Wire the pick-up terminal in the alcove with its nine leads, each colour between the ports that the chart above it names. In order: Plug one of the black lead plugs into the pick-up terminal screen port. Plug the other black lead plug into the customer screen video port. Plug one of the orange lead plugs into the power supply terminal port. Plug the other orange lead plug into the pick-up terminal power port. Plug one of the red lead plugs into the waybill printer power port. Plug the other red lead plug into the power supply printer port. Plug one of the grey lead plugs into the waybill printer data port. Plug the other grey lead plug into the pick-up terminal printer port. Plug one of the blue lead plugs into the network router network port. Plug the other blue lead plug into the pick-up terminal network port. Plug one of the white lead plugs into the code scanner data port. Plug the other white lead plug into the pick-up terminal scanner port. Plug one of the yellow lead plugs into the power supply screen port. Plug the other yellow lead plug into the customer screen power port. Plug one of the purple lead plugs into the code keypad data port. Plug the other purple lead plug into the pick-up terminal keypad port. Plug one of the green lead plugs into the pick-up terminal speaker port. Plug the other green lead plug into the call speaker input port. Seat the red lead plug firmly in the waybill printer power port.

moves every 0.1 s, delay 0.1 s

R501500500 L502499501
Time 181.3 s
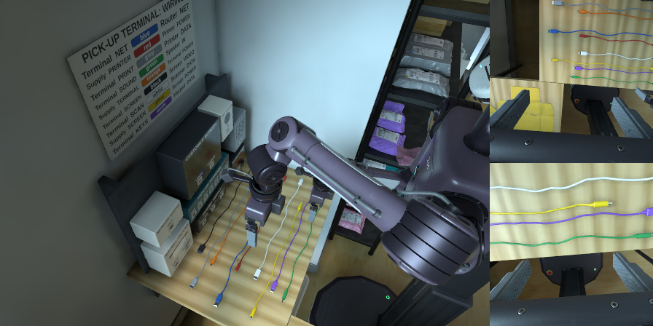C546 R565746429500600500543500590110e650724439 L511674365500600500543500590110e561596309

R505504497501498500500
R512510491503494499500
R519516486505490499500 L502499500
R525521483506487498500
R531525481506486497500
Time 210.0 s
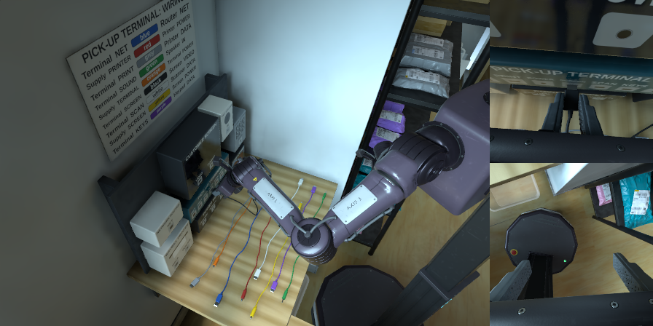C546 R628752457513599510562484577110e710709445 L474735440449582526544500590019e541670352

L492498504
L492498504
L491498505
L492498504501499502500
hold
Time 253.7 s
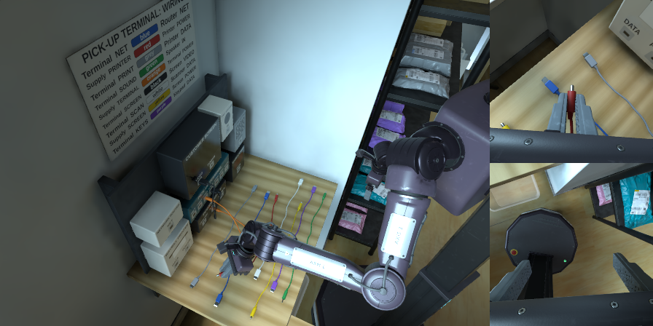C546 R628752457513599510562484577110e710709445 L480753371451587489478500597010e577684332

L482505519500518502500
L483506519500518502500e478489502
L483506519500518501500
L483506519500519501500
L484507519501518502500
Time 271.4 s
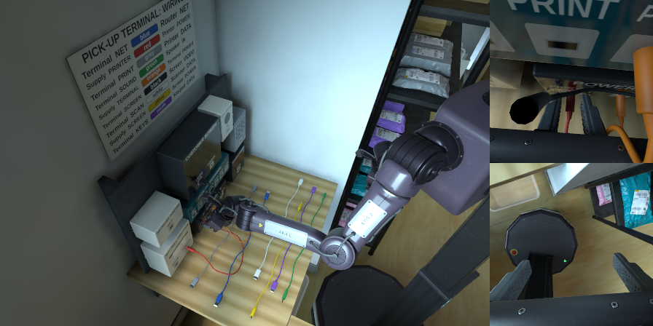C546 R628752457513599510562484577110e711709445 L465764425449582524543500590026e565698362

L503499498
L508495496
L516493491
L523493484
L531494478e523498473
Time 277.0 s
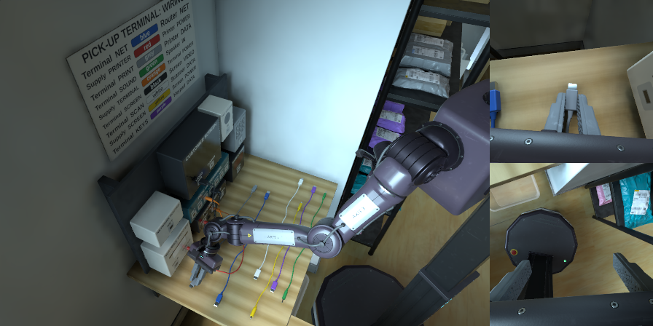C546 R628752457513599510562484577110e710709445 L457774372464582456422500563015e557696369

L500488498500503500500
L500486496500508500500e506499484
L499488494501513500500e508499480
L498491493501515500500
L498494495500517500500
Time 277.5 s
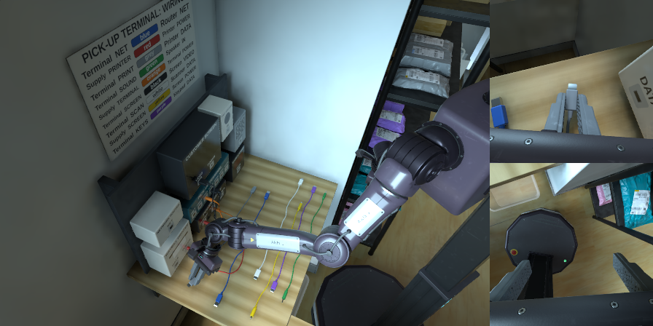C546 R628752457513599510562484577110e710709445 L456769370457582463435500576015e561695360

L499496498500518501500
L500496500500517501500
L501495501500517501500
L502495502500518501500
L502496502500518501500
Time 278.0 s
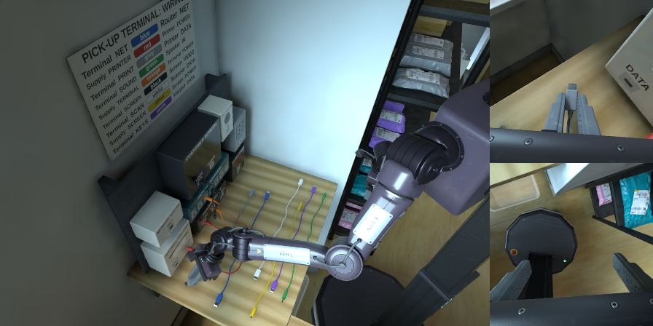C546 R628752457513599510562484577110e710709445 L456767370446582479464500593015e567695352

L502495502499517501500
L502494503500517502500
L502495504500518501500
L503496504500518501500
L503496504500517500500e497490488
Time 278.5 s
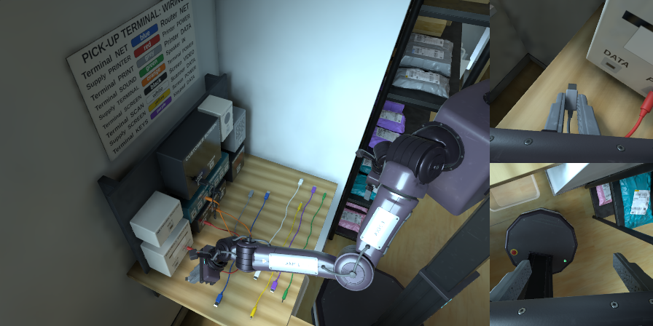C546 R628752457513599510562484577110e710709445 L456765372440580498497500600015e569692345

L503496504500517499500
L503496504500518499500
L503497504500517499500
L503496506500517499500
L498497507500516499500
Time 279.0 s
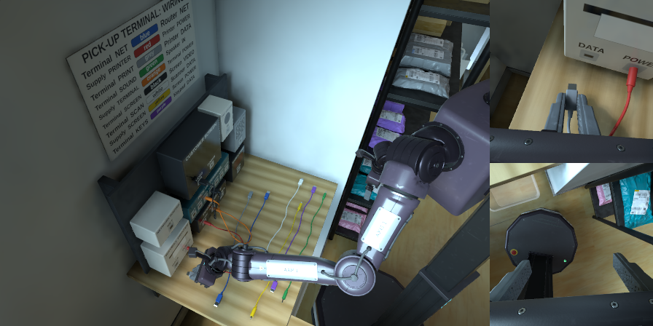C546 R628752457513599510562484577110e710709445 L457764375444581517530500595015e566686340

L491498510500513499500
L487498510500509500500
L489498507500505500500
L494498504
hold
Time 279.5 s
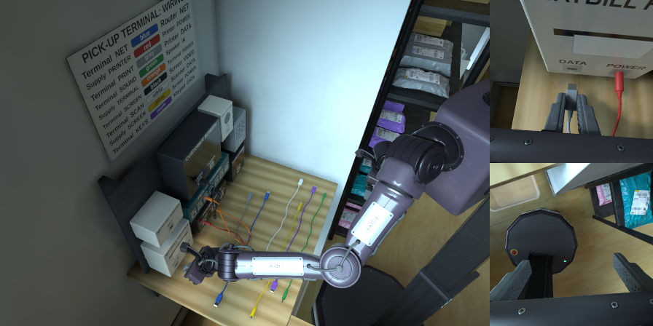C546 R627752457513599510562484577110e710709445 L452764379449582526544500590015e558683344

hold
hold
hold
L497500501
L493499502
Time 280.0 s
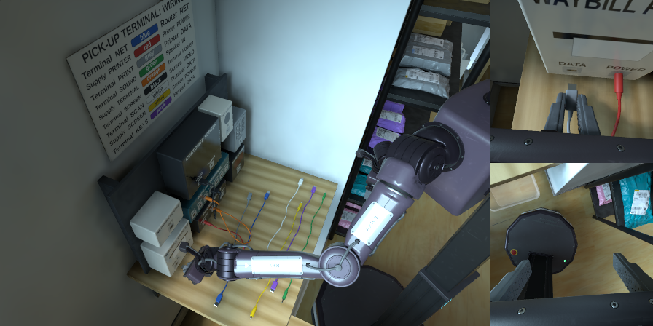C546 R628752457513599510562484577110e710709445 L451764379449582525544500590015e557683344

L492498502
L494499502
L496498502
L497497502500500500500
L498498502
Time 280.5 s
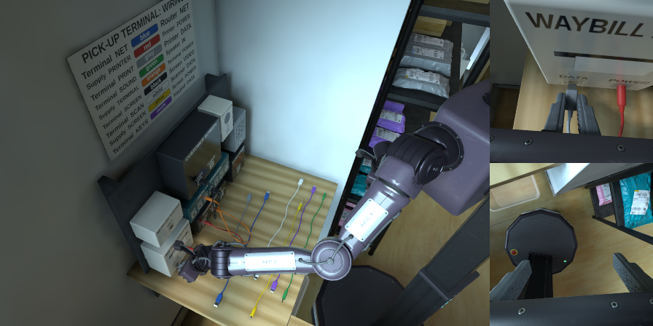C546 R628752457513599510562484577110e710709445 L447764381449582525544500590015e553682348

L498499502
L497498502
L496498502
L494498503
L492497504
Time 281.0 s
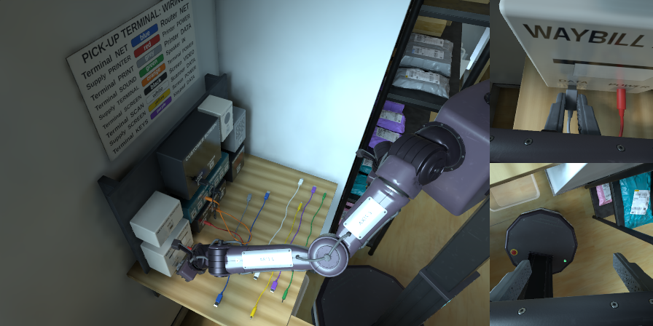C546 R628752457513599510562484577110e710709445 L446764381450583525544500590015e551682350

L491497504500500501500
L490498505
hold
hold
L497498502
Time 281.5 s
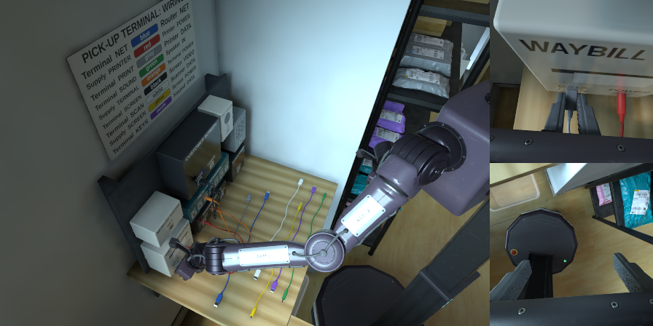C546 R628752457513599510562484577110e710709445 L445764382450583525544500590015e549681352

L499498500
L501498500
L502498500
L502498500
hold
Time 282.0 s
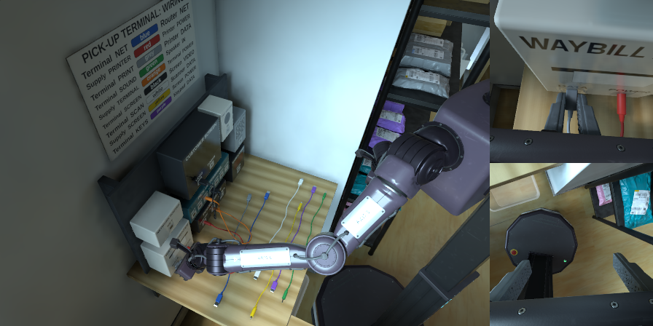C546 R628752457513599510562484577110e710709445 L445764382449582525544500590015e551682350

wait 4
L503498499
hold
hold
L503498499500500500517
hold
hold
hold
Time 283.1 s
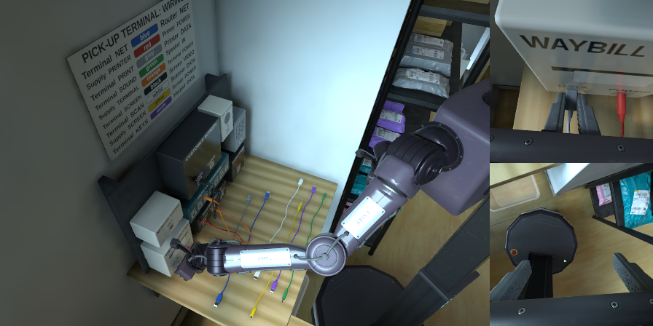C546 R628752457513599510562484577110e711709445 L445764382449582525544500590015e551682350

hold
hold
L504497499
L508494497
L517492496500502500500
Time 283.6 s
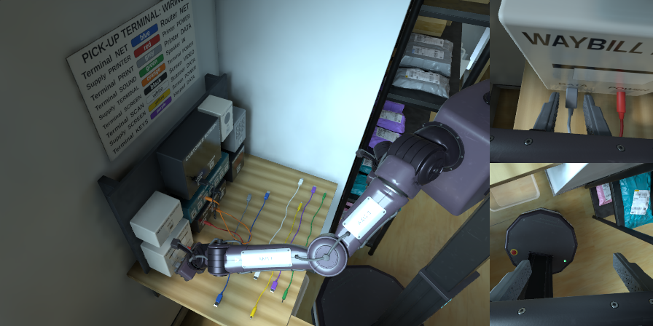C546 R628752457513599510562484577110e710709445 L446763381449582525544500590032e553682348

L528490497500506500500
L539488500500510499500
L546487503500514499500
L549488506499517499500
L549490509499518499500
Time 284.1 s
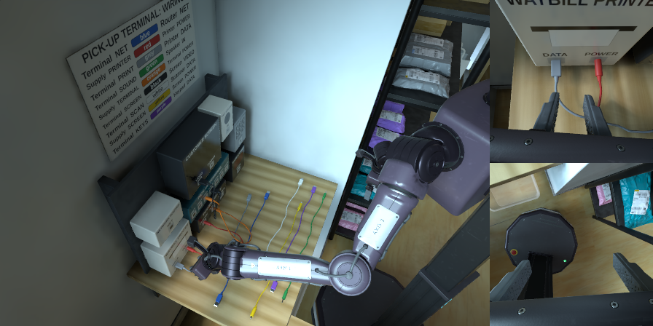C546 R628752457513599510562484577110e710709445 L465757381455583533559500581032e566680333

L547491510499518499500
L547491510499518499500
L548491511499518499500
L550491513499518499500
L550492517499516499500e520500493
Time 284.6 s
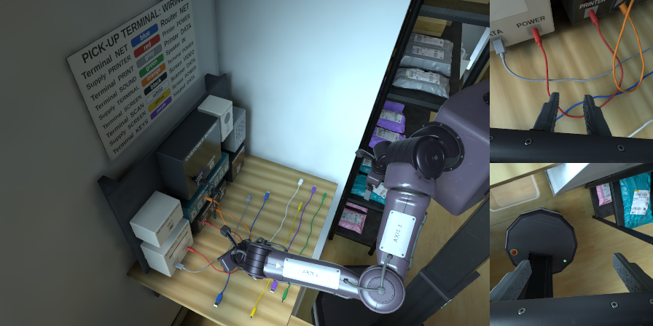C546 R628752457513599510562484577110e710709445 L491752387469585543582501557032e578675324

L548493522500513499500e520506498
L545495528500510499500
L542497533499507499500
L539498535499505499500
L539499535500504500500
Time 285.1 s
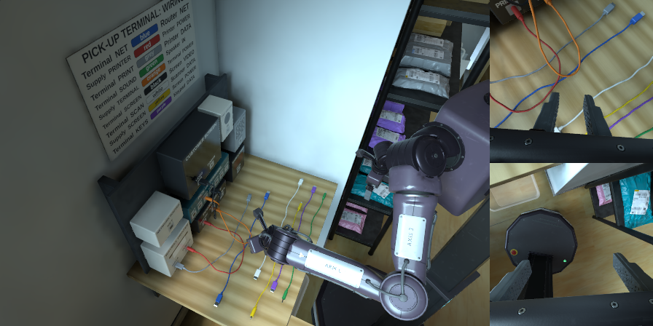C546 R628752457513599510562484577110e710709445 L515750402480586547592500539032e587678324

L538499536500504500500
L536499538500504500500
L526503542500505500500
L511508546501506500500
L494512545502507500500e464514524
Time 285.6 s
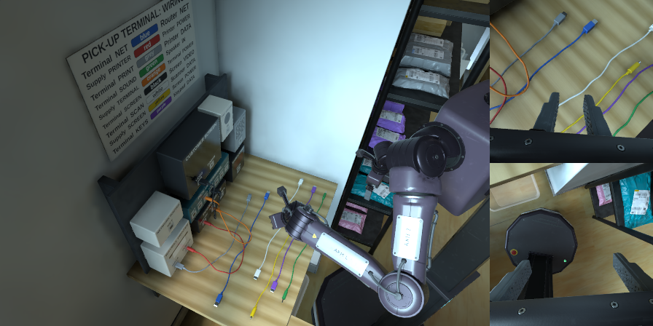C546 R628752457513599510562484577110e710709445 L532751424484586548595500531032e585685330

L481515542502507500500e460512528
L473516539502507501500
L471515537503507501500
L471515536503507500500
L471515536503507500500
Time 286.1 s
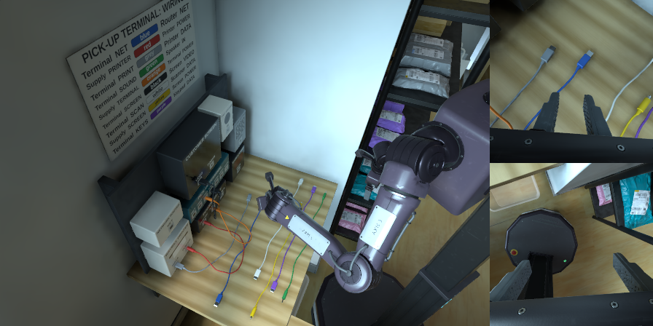C546 R627752457513599510562484577110e710709446 L519760447490584553598500518032e565692349

L473513533502506501500
L477511528502505501500
L483508520502503501500
L490505512501502500500
L496502506
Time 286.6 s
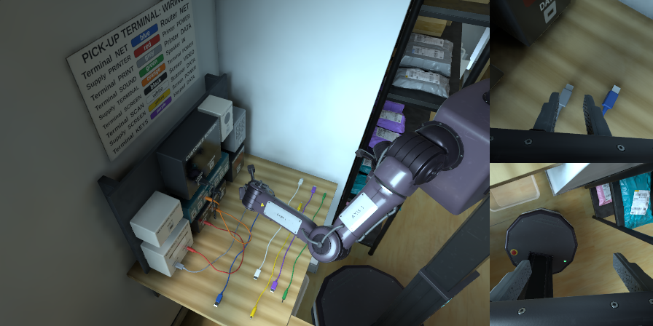C546 R628752457513599510562484577110e710709446 L506767462495582557600500508032e556694366

hold
hold
hold
hold
hold
L500500500
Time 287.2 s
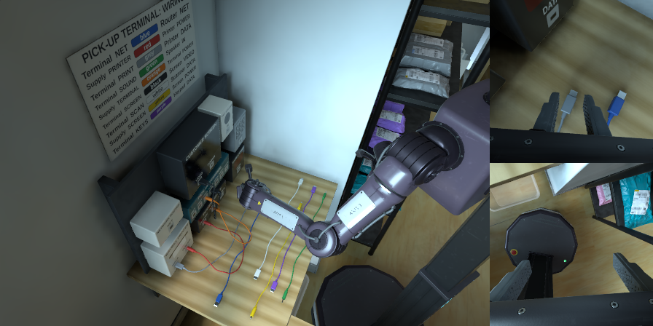C546 R628752457513599510562484577110e710709445 L506768463496582557600500508032e555694367

hold
hold
hold
L501505499
L501511499
L501511499
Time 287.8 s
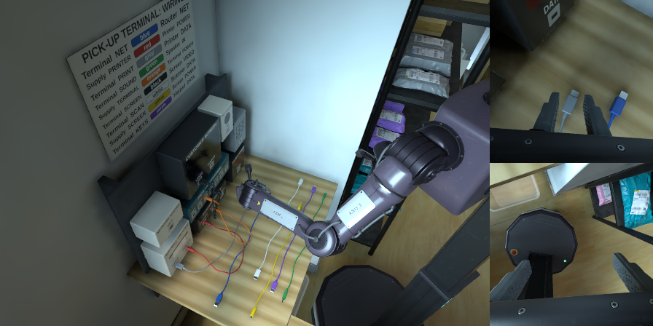C546 R628752457513599510562484577110e710709445 L505770463496582557600500508032e555694368

L501509499
L501507499
L501505500
hold
hold
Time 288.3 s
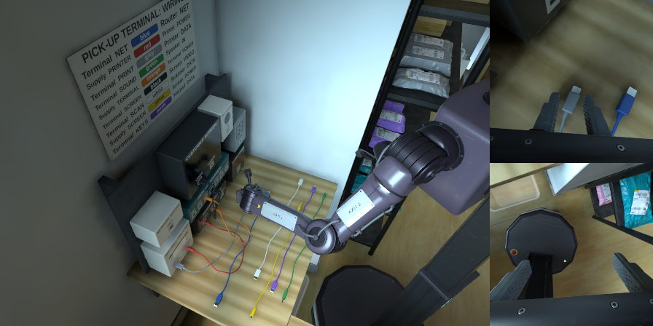C546 R628752457513599510562484577110e710709445 L505775463496582557600500508032e556695369

hold
L502499499500500501468
hold
hold
hold
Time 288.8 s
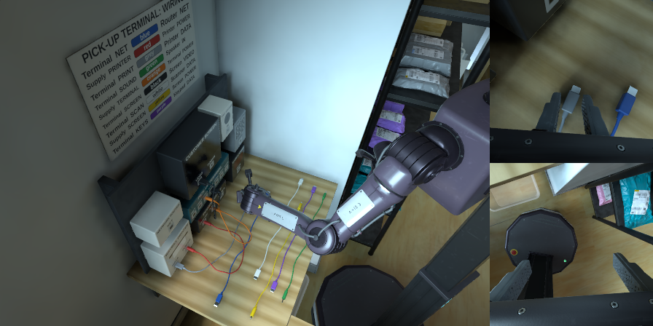C546 R628752457513599510562484577110e710709446 L505775463495582557600501508016e556695369

hold
hold
L502495499
L504488497499498500500
L509478492498495500500
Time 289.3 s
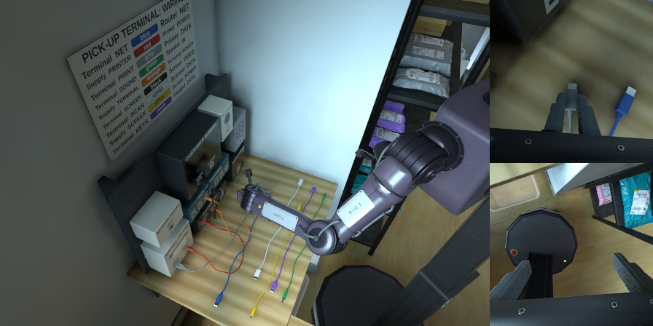C546 R628752457513599510562484577110e710709445 L506772463494582557600500509015e556695367

L515468486496492499500
L520462481495489499500
L523462477495486499500
L521464472496485498500e517498474
L516466466497485498500
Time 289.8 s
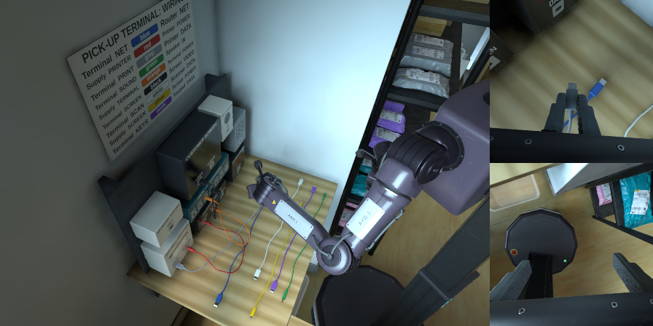C546 R628752457513599510562484577110e710709445 L515753451484587548595500531015e563693352

L511469461498484499500
L506471458500484500500
L502473456502485501500
L500474454502486501500
L500474454502486501500
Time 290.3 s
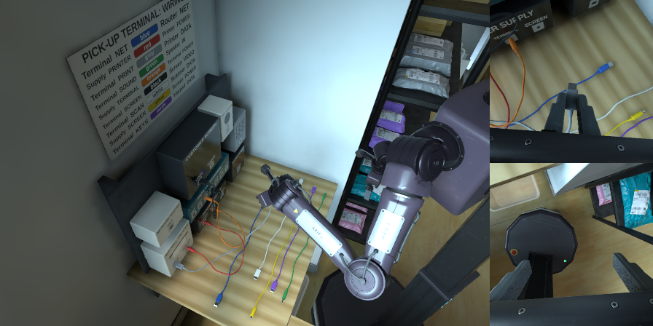C546 R628752457513599510562484577110e710709445 L518737428471586542582500557015e577688335

L499474455502485502500
L498474455502484502500
L497474455502484502500
L489478463501484502500
L478485477501483502500
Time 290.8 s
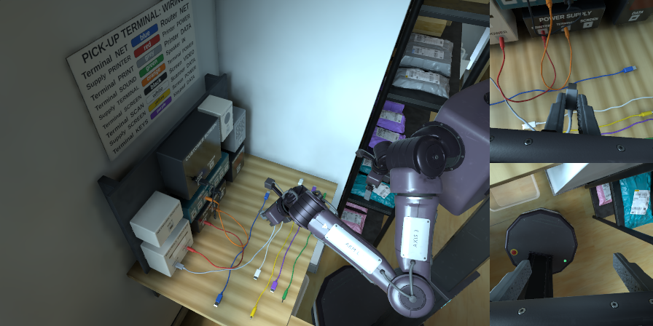C546 R628752457513599510562484577110e710709445 L515723404457583534562500578015e594683326

L467495494501484502500
L459505509501487501500
L457512518501491501500
L458516521500495501500
L460517521
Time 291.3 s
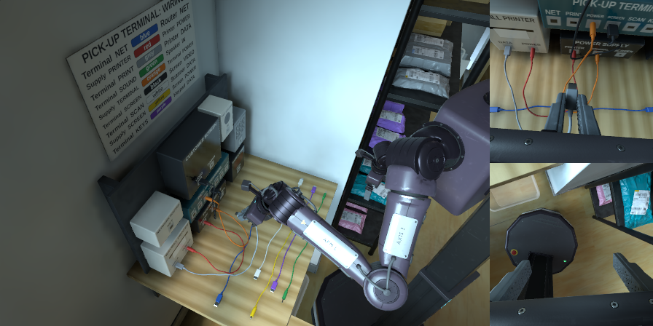C546 R627752457513599510562484577110e710709445 L493727409449582525544500590015e577687334

L461517520
L464515518
L468511516
L476506513
L486503508
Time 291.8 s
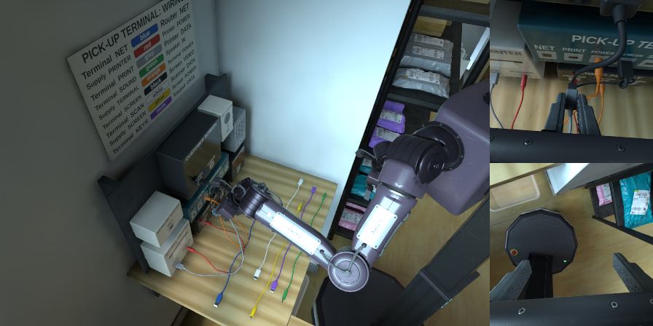C546 R628752457513599510562484577110e710709445 L473735418449582525544500590015e562687344

L494501504
hold
hold
hold
L501499500
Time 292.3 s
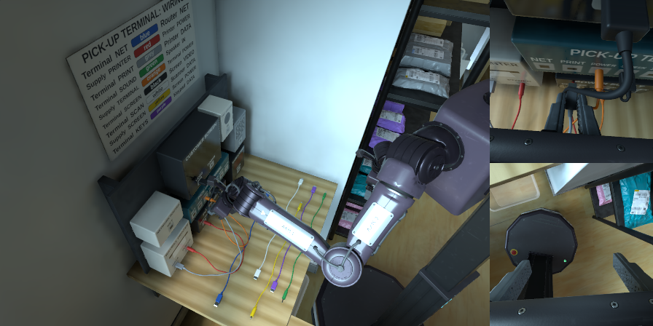C546 R628752457513599510562484577110e710709445 L472735419448582525544500590015e560686345

L499499501
L495498502500499500500
L493498502
L494498502e492496503
L495498502
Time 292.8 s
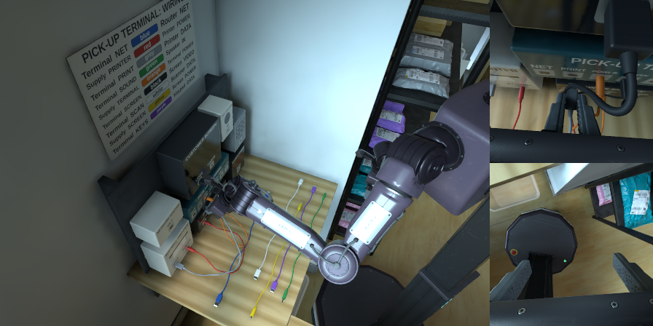C546 R628752457513599510562484577110e710709445 L469735421448582525543500590015e558686347

L496499501
L498499501
hold
L501498501
hold
hold
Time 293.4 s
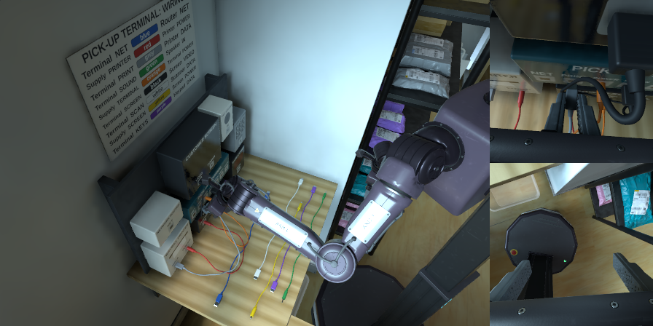C546 R628752457513599510562484577110e710709445 L467735421448582526544500590015e557685347

L501498501
L500498501
L500498501
L500498501
L499498502
L497498502
L496497503
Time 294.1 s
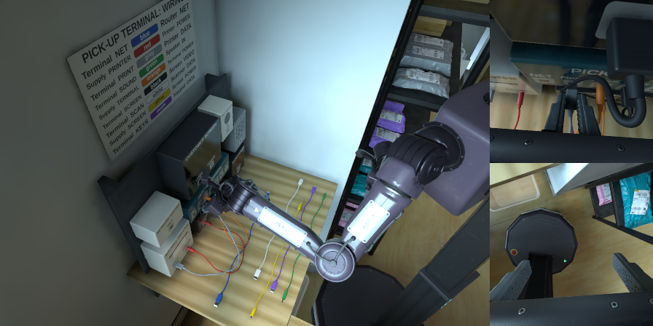C546 R628752457513599510562484577110e710709445 L466735421448581526544499590015e556685348

L495497503
L494497504
L493497505
L492497505
L490497505
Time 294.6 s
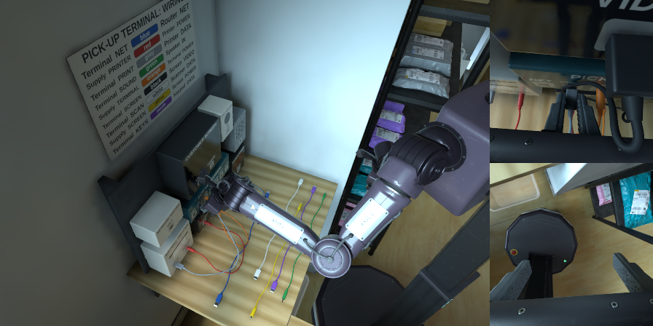C546 R628752457513599510562484577110e710709445 L465735422450583524543500590015e553685351

hold
hold
L496497502
L499498501
L501498501
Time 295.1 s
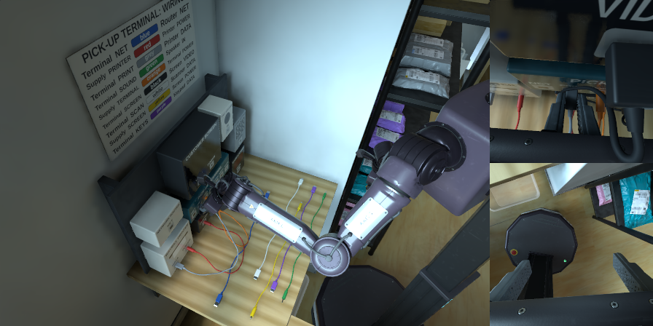C546 R628752457513599510562484577110e710709445 L464735422449583525543500590015e554685350

L502498500
hold
hold
L502498500500500501510
hold
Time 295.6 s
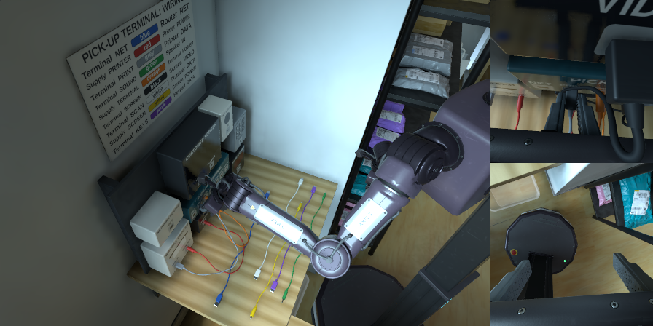C546 R628752457513599510562484577110e710709445 L464735422448582525543500590015e554685350

hold
hold
hold
hold
L503498499
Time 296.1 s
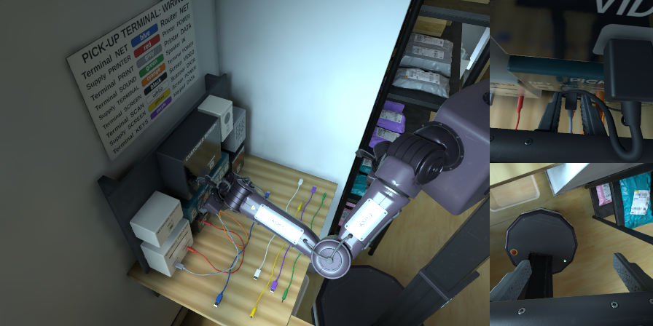C546 R628752457513599510562484577110e710709445 L465735422448582525543500590025e555685349

L506496497
L512493495
L522490491
L531488486
L539486481500500500500
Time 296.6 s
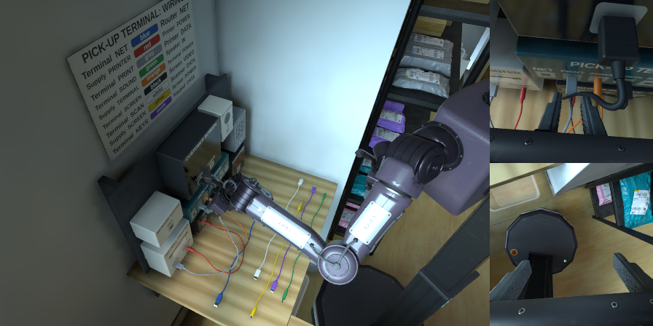C546 R628752457513599510562484577110e710709445 L473731418448582525543500590025e561686344

L545484478
L548484477
L548485477500499500500e537500480
L547486476500495500500e539499482
L544487476500490501500e540499486
